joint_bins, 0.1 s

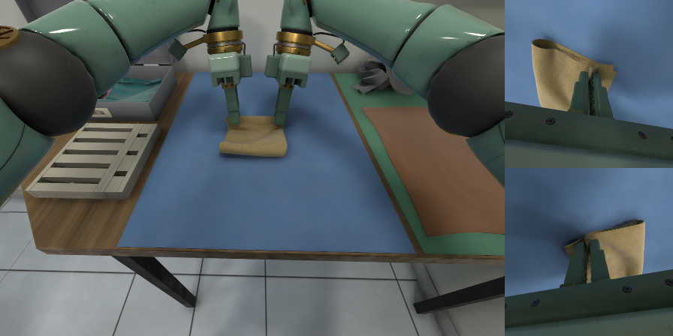R joints 126 3 -91 39 -117 134 79, 684 -58 30, -30 13 -94, -95 -3 30, 7. L joints 127 -2 -92 35 -118 135 79, 680 37 33, -30 -10 -95, 95 -2 -30, 5. Torso joints 38. Base. Head 0 49. Camera 307 0 296, 66 0 -75, 0 -100 0

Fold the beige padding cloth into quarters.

128 127 126 127 128 129 127 32 128 127 128 127 128 128 128 31 128 128 128 128 128 128
